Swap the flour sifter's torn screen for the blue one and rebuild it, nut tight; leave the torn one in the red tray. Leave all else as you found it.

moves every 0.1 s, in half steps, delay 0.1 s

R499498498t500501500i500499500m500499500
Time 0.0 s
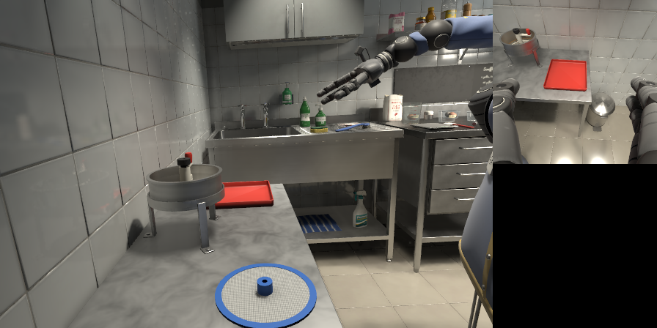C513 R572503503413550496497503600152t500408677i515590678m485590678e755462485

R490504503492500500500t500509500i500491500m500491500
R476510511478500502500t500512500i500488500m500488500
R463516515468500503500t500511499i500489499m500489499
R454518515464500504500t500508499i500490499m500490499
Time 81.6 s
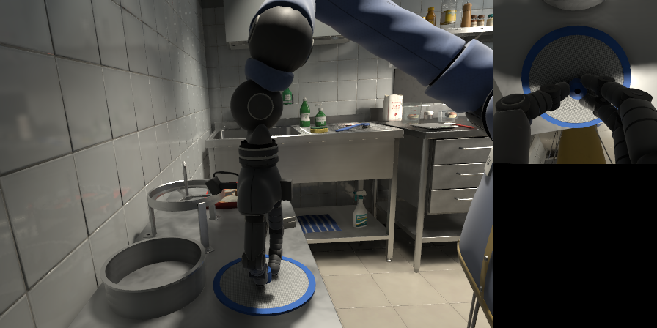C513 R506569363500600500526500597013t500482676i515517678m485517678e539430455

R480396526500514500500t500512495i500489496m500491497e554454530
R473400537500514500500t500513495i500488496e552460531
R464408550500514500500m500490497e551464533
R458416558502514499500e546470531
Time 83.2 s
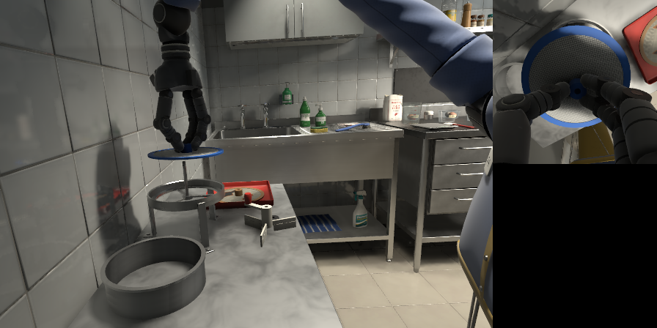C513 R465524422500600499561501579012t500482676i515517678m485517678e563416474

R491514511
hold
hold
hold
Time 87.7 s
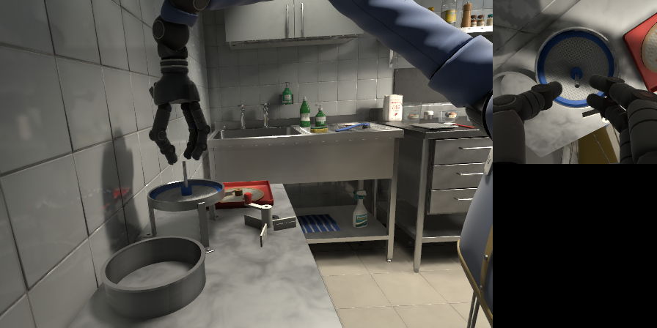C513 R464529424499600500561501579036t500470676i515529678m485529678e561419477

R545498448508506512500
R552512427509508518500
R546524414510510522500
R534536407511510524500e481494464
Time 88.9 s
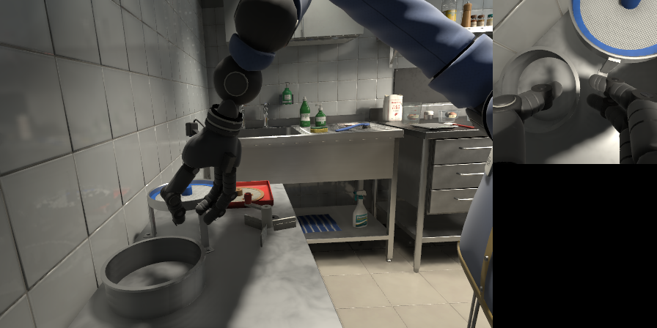C513 R474555387461590521571515568036t500470676i515529678m485529678e547419452

hold
hold
hold
R503518495t500503500i500496500m500497500
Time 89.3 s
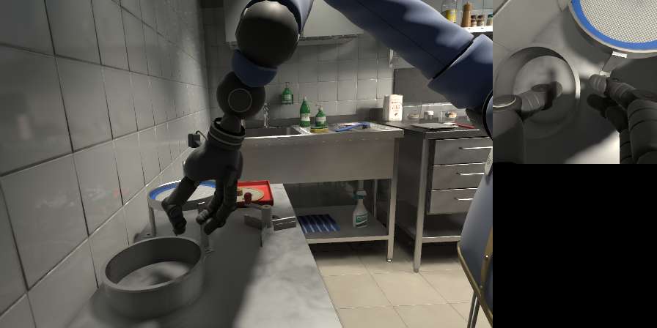C513 R474558387460589521572516568036t500470676i515529678m485529678e545421451

R502540493t500505500i500495500m500496500
R502550493i500495500m500496500
R501546498t500505500i500495500m500496500
R502534499t500505500i500495500m500496500
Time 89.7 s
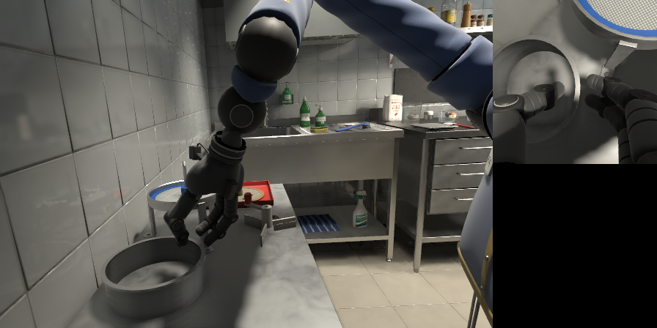C513 R474564386460589521572516568029t500474676i515525678m485526678e541425449

R503522497i500495500m500496500
Rt500504500i500495500m500496500
R501500498t500504500i500495500m500496500
R499498498t500504500i500495500m500496500
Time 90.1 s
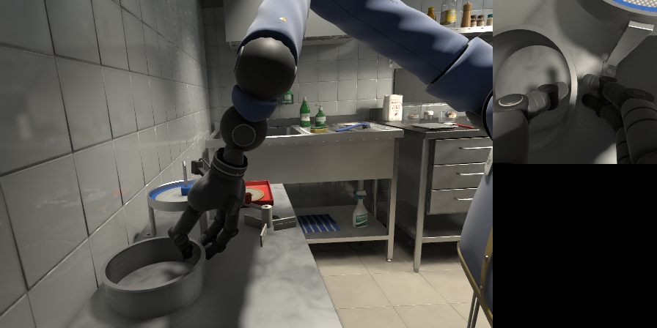C513 R475571386460589521572516568019t500479676i515520678m485521678e538429449

Rt500504500i500495500m500496500
Rt500504500i500495500m500496500
Rt500504500i500495500m500496500
Rt500504500i500495500m500496500
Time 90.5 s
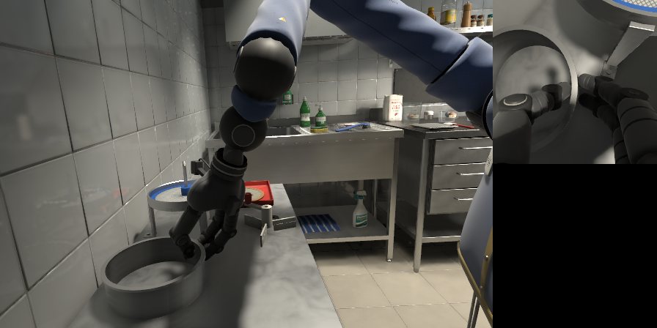C513 R475571386460589521572516568007t500485676i515513678m485516678e538429449

Rt500504500i500495500m500496500
Rt500504500m500496500
Rt500499500i500499499m500496500
Rt500506497i500494497m500496498
Rt500520490i500483492m500486494
Rt500532481i500475487m500478488
Rt500534478i500472485m500474486
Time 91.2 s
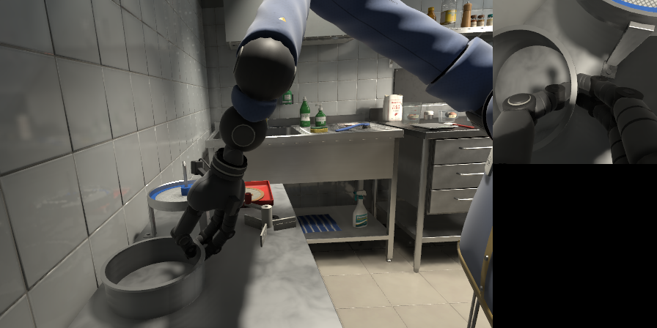C513 R475571386460589521572516568000t500488676i515508678m485511678e538429449

R501494498t500533479
R501474498e513484501
R501450498501498502500
R498424501500492500500
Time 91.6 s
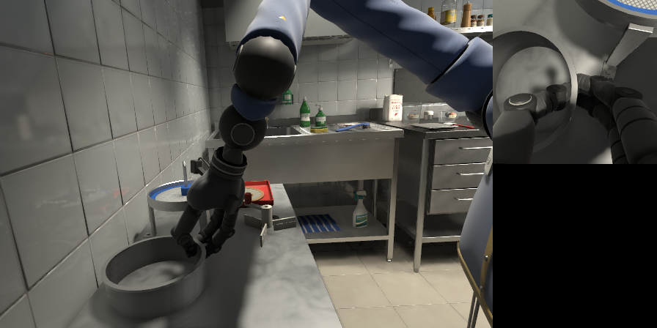C513 R474570386461589521572515568000t500490676i515507678m485510677e539427449

R493406506499484498500
R489396512499480498500e563458555
R487392514498476499500e568460556
R487394518498476499500e567466560
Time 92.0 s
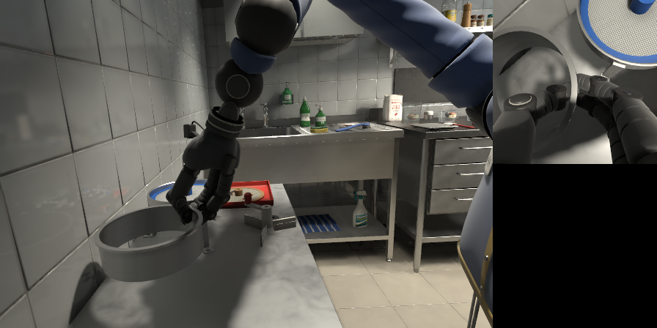C513 R473551388459590517564515575000t500490676i515507678m485510677e550418456

R487396527499474498500e566472562
R489404543499474498500e568482570
R491412557498476501500e568490576
R491420569498476501500e569496582
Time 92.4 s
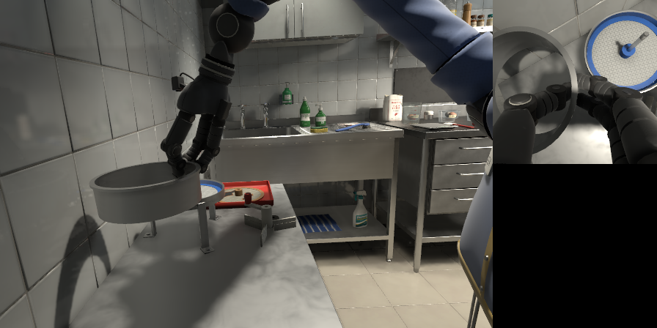C513 R470530394459591509549514586000t500490676i515507678m485510677e565411468

R493428577498476501500e567504581
R493440585498476501500e565512583
R493454591501476502500e563520584
R494472597501476502500e557530584
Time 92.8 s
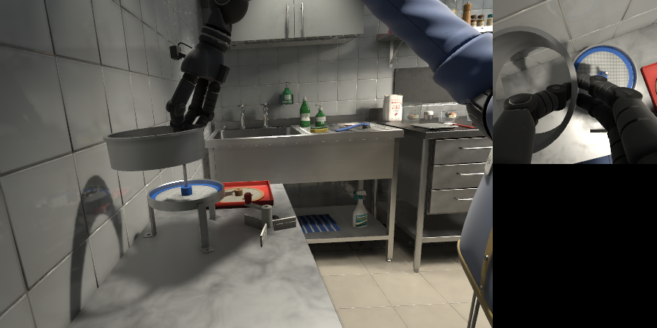C513 R468514411458591500533515593000t500490676i515507678m485510677e580411485

R495490599499476502500e553538585
R493510600499476504500e547546584
R496530595499478504500e538552576
R499544575499484502500
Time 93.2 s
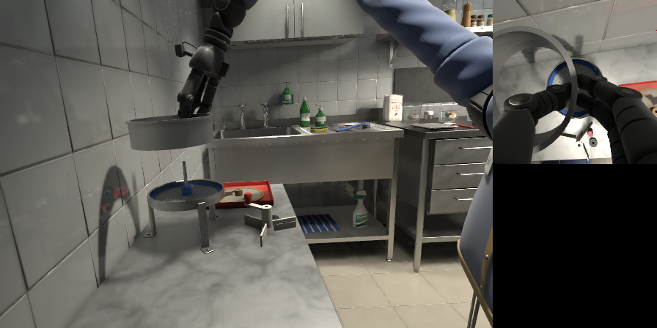C513 R466512433457590492514515598000t500490676i515507678m485510677e592417503

R501552554501490502500
R501562527501496502500
R502566506
R501560498
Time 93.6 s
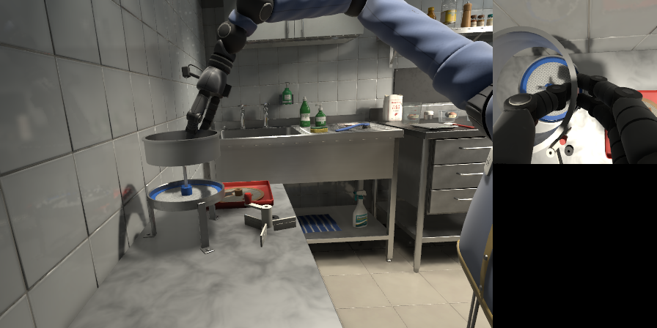C513 R466524446456589488506516599000t500490676i515507678m485510677e595427513

R501546496e484520509
R501524498e491510505
Re497508505
R503496497
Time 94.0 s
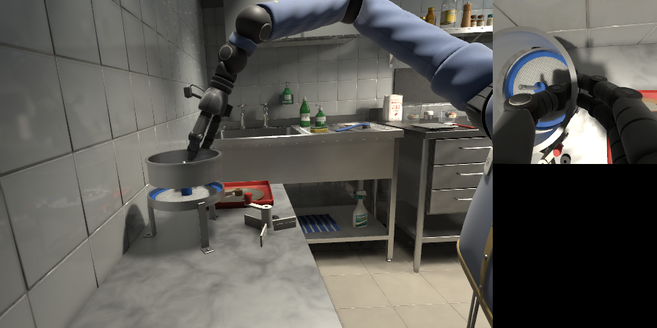C513 R466535446456589489506515599000t500490676i515507678m485510677e592430515

hold
R501498498
R499506496
R497516497498500499500
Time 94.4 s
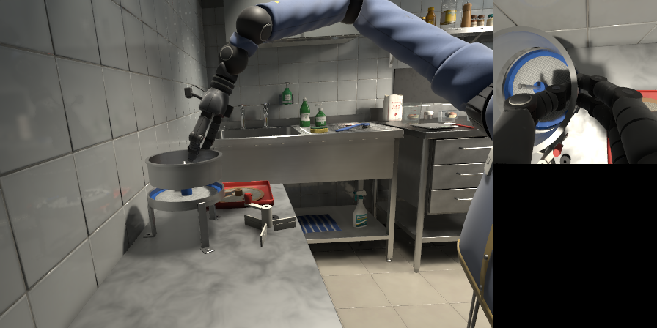C513 R466535446456589489506516599000t500490676i515507678m485510677e592431515

R498522499
R499524498
R501522498
R501520498
